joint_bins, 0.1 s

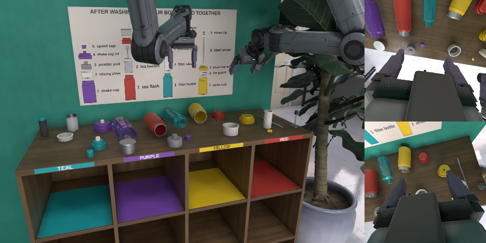R joints -28 21 -6 129 1 -55 22, 414 -270 1184, 70 -2 -71, -3 -100 0, 94. L joints 20 -7 -36 92 16 -114 21, 464 -6 1211, 0 0 -100, 0 -100 0, 94. Torso joints 768. Base. Camera -682 337 1354, 91 -27 -32, -29 -96 0

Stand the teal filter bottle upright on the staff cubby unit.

128 128 128 128 128 128 128 255 128 128 128 128 128 128 128 255 128 142 123 128
